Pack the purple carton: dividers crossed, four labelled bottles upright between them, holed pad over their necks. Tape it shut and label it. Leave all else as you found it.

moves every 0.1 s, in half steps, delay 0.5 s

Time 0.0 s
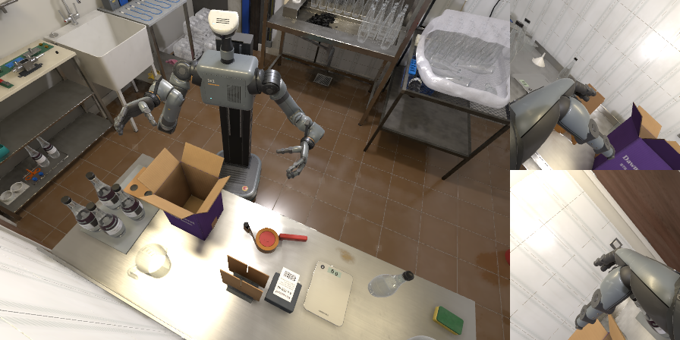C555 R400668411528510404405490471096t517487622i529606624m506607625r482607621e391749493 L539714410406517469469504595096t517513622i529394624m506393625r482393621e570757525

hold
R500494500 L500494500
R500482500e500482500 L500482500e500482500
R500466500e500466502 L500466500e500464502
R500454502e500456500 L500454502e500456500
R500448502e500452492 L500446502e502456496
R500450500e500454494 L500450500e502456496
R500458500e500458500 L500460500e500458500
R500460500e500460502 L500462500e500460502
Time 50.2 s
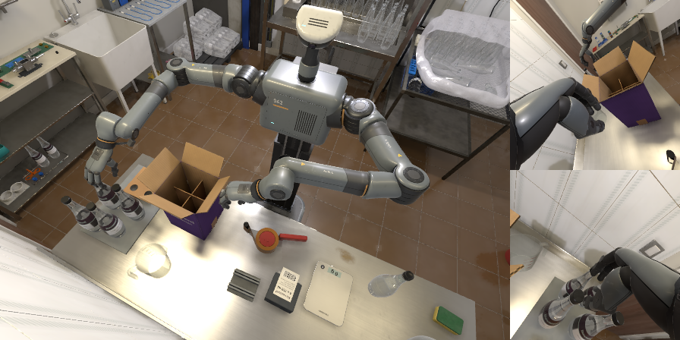C555 R366711381495599491452489413043t516517623i526576624m506577624r485577621e428661483 L493691349483599502597517484020t517472624i525435625m506435625r486434621e614645343

L597506460502496502500
L597508460500496502500
L597508458500496504500
L597508460502496504500
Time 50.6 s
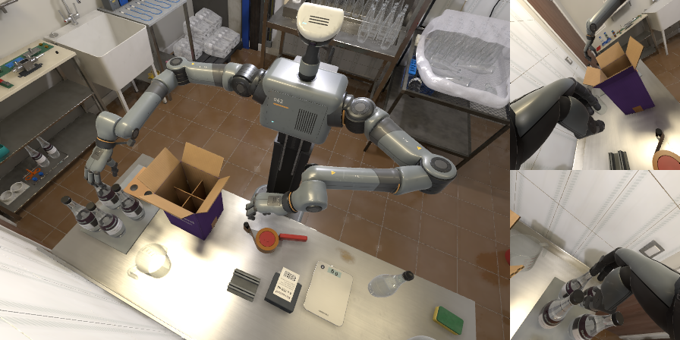C555 R366711381495599491452489413043t516517623i526576624m506577624r485577621e428660483 L514693341480598502597520487020t517472624i525435625m506435625r486434621e634643352

L597508458502494504500
L597508458500494504500
L597508460500496502500
L597508460502496502500
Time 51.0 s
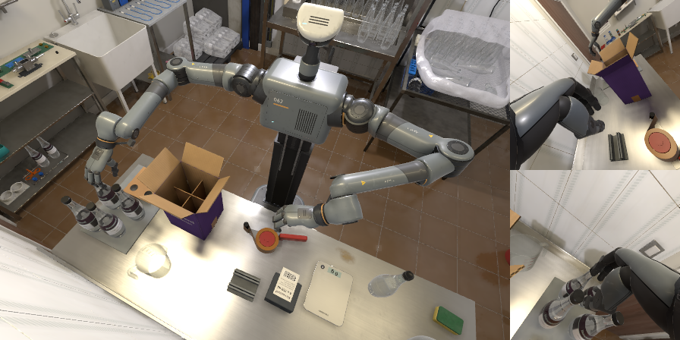C555 R366711381495599491452489413043t516517623i526576624m506577624r485577621e428660483 L535695332477597501597523491020t517472624i525435625m506435625r486434621e649639364

L597508460502496504500
L597510460502496504500
L597510460500494504500
L592508461500494504500
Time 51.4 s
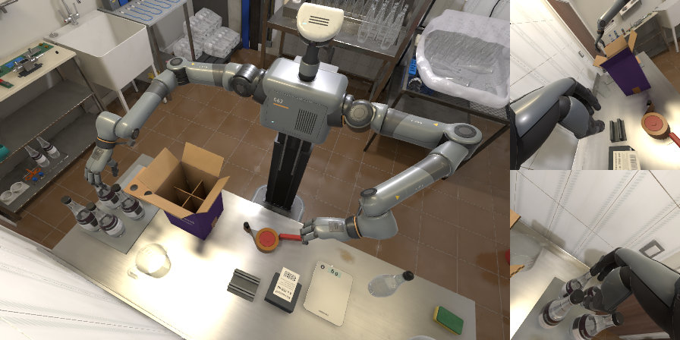C555 R366711381495599491452489413043t516517623i526576624m506577624r485577621e428660483 L556696322473596500596527495020t517472624i525435625m506435625r486434621e656634375

L570506472
L541504482
L529504488502498500500e504512500
L527502488e506514504
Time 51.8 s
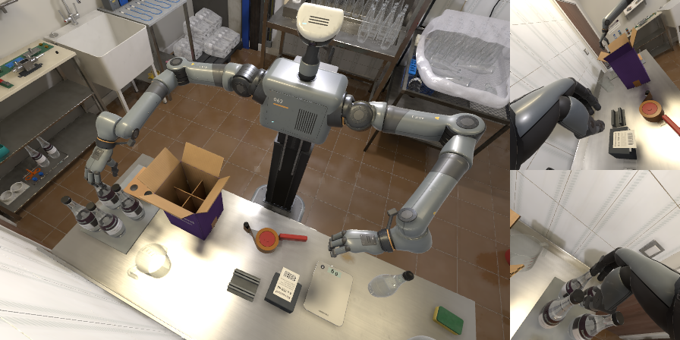C555 R366711382495599491452489413043t516517623i526576624m506577624r485577621e428660483 L578698313469595500595531498020t517472624i525435625m506435625r486434621e659631380

L531504490500498502500e506514504
L531502488
L549506481500498502500
L576506466500496504500
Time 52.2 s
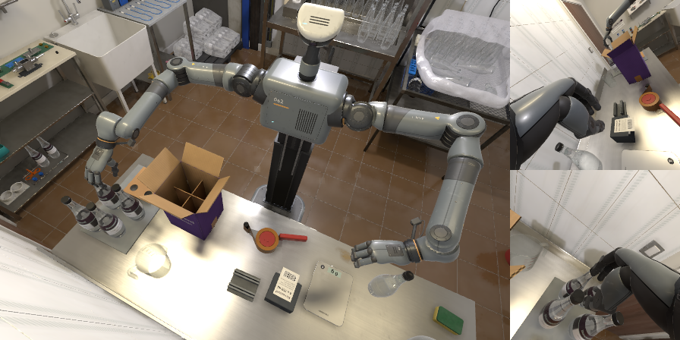C555 R367711381495599491452489413043t516517623i526576624m506577624r485577621e428660483 L593699307467594498594533501020t517472624i525435625m506435625r486434621e659631381

L590508461502494504500
L588508463502494504500
L572506470
L549504481500498500500e501538490
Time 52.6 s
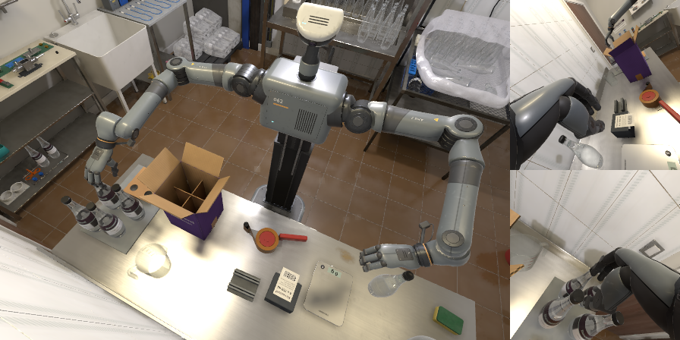C555 R366711382495599491452489413043t516517623i526576624m506577624r485577621e428660483 L599700304466594498594534502020t517472624i525435625m506435625r486434621e660634381

L525502489500498500500
hold
hold
hold
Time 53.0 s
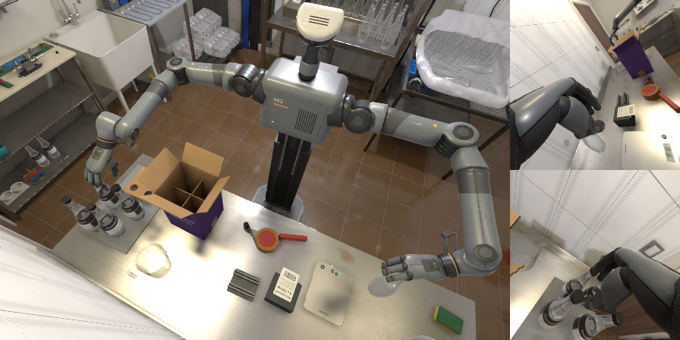C555 R366711381495599491452489413043t516517623i526576624m506577624r485577621e428660483 L617701297463593497593537506020t517472624i525435625m506435625r486434621e660641379

hold
Rt501498500i500503500m500501500
Rt500492501i501510502m500506501r501493498
Rt500481501i502517502m500516502r502474485
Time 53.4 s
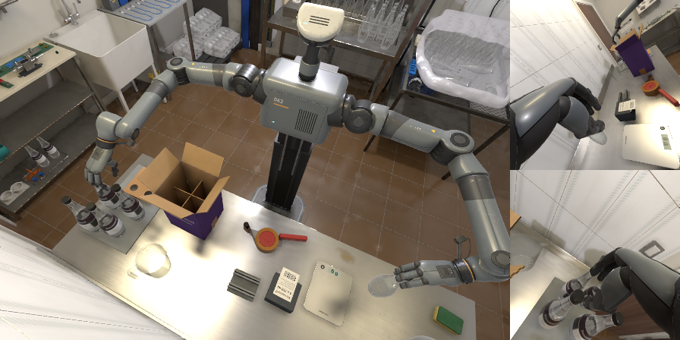C555 R366711381495599491452489413043t516517623i526576624m506577624r485577621e428660483 L624702294462593497592538507020t517472624i525435625m506435625r486434621e660646377

Rt500475499i502524499m500525501r502465465
Rt501477497m500524499r502472456
Ri501513497m500516498r500487464
hold
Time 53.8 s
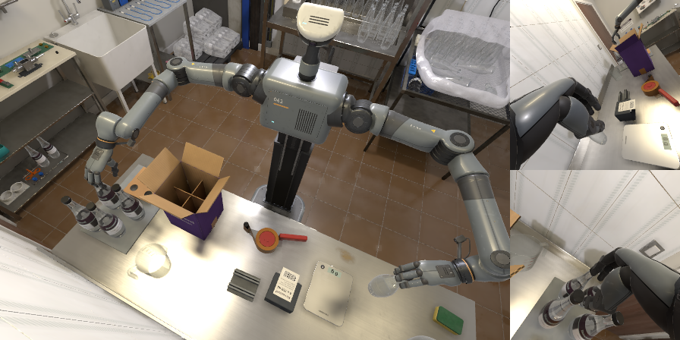C555 R366711381495599491452489413044t517516623i526578625m506577624r485577621e428660483 L624702294463593497592538507020t517472624i525435625m506435625r486434621e660646377

Rr500499493
Rr500500495
hold
hold
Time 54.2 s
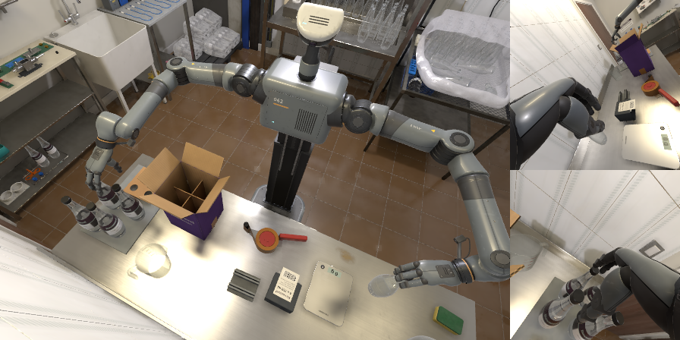C555 R366711381495599491452489413095t517491623i529602625m506603626r487541582e428660483 L624702294463593497592537507020t517472624i525435625m506435625r486434621e660646377

hold
hold
hold
hold
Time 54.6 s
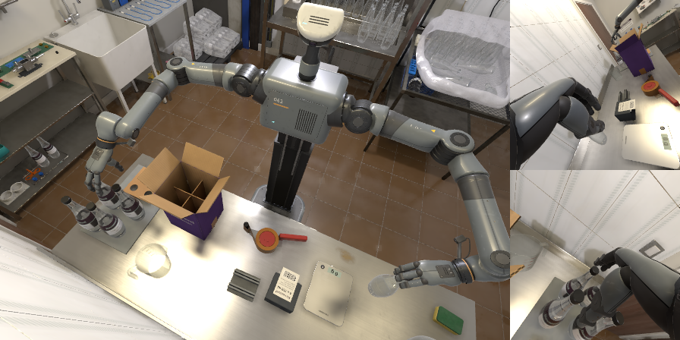C555 R366711381495599491452489413096t517487621i529606623m506607624r487540569e428660483 L624702294463593497592537507020t517472624i525435625m506435625r486434621e660646377

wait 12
R502514500t500511502i500497501m500496500
R502530502t500516502i499491501m500491500
R504546502t499518502i499489501m500488500
R504554502t500514500i499487500m500488500
R502554502t500513500i499488500m500488500
R500548500t500507500i499488500m500488500
R500540500t500508500i499487500m500488500
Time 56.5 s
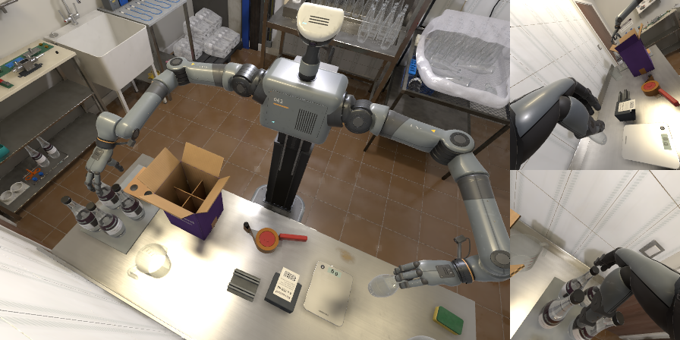C555 R367712381495599491452489413096t517488622i529606623m506606624r487540567e428661483 L624702294463593497592538507020t517472624i525435625m506435625r486434621e660646377

R500532500t500504500i500498500m500496500
R500516500t500513499i500498500m500498500r500500498
Rt499500500i500498500m500498500r500500499
Rt500501500i500495500m500495500
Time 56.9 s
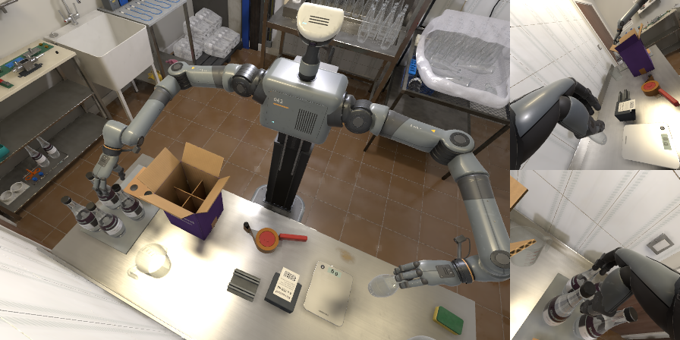C555 R367723382495599491452489413066t517508623i528591625m506592624r487540567e429666483 L624702294463593497592537507020t517472624i525435625m506435625r486434621e660646377

R500500500t500499500i500495500m500495500r500500501
Rt500503500i500495500m500495500
Ri500495500m500495500
Rt500503500i500495500m500495500
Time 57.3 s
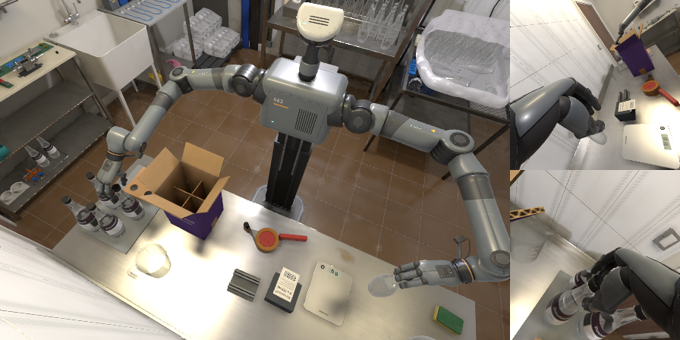C555 R367730382495599491452489413050t517516623i527582625m506583624r487540567e429670482 L624702294463593497592537507020t517472624i525435625m506435625r486434621e660646377

Rt500503500i500495500m500495500
Rt500503500i500495500m500495500
Rt500503500i500495500m500495500
Rt500503500i500495500m500495500
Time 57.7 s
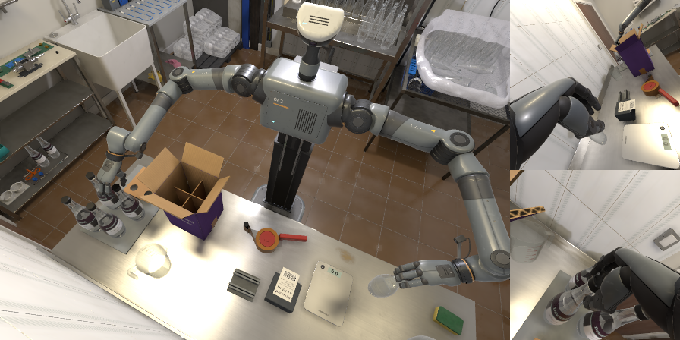C555 R367730382495599491452489413042t517518623i526577625m506578625r487540567e429670482 L624702294463593497592537507020t517472624i525435625m506435625r486434621e660646377

Rt500504500i500495500m500495500
Rt500504500i500499500m500495500
Rt500499500m500495500
Rt501512497i499492498m500495498r500500499
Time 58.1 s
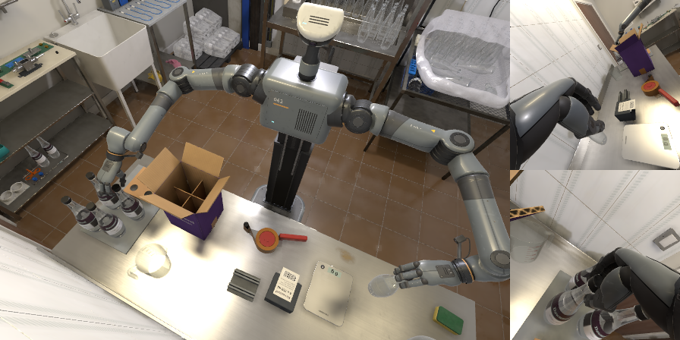C555 R367730382495599491452489413033t517522623i526571625m506571625r487540567e429670482 L624702294463593497592537507020t517472624i525435625m506435625r486434621e660646377

Rt503525492i499485496m500489495r500500497
Rt503527492i499486496
Rt503526492i499486496m500488495r500500497
Rr500500497
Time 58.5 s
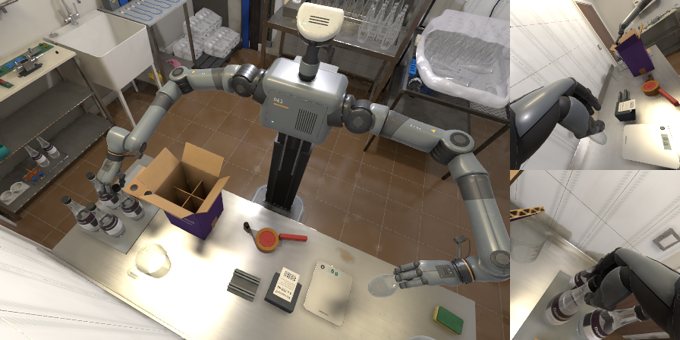C555 R367730382495599491452489413026t517524624i525567625m506566625r487540567e429670481 L624702294463593497592537507020t517472624i525435625m506435625r486434621e660646377

Rr500500497
Rr500500497
hold
R500496500r500500497
R500482500
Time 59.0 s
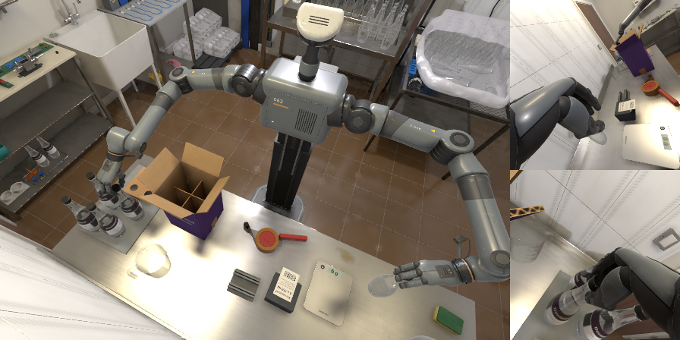C555 R367730382495599491452489413022t517526623i525566625m506565624r487540564e429670482 L624702294463593497592537507020t517472624i525435625m506435625r486434621e660646377

R500460500
R502426500t504530489i499484495m500487494r500501498
R506396500t504533487i499482494m500485493
R510384503t505536485i498481493m500483492
